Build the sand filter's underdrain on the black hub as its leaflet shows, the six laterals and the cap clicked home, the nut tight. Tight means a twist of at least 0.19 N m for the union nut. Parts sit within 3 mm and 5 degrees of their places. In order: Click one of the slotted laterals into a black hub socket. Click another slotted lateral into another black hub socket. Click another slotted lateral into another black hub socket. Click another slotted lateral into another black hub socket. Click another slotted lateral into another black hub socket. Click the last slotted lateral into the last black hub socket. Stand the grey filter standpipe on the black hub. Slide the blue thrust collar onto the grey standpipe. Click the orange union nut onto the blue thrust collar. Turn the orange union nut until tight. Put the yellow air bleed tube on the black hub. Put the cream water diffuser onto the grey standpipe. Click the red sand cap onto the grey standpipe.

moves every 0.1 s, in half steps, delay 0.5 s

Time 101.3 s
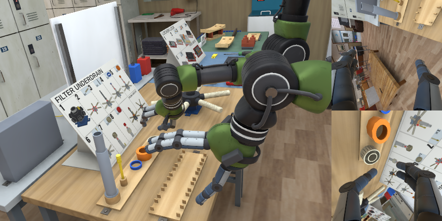C527 R479622460443570543419444483042t500470646i512529647m488529647e581564447 L499588356419556518555583488126t500575645i512426647m488426647e619548331

R450494351552430477500
R455494376548442479500
R462494409538458483500
R475496445528472489500
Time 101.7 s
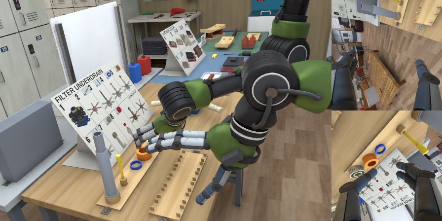C527 R474621432432568528434459437042t500470646i512529647m488529647e577563443 L499588356419556518555583488126t500575645i512426647m488426647e619548330

R488498470
R496498489
hold
hold
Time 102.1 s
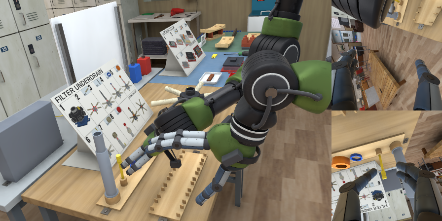C527 R466621407430569519462487409042t500470646i512529647m488529647e566559431 L499588356419556518555583488126t500575645i512426647m488426647e619548330

hold
hold
hold
hold
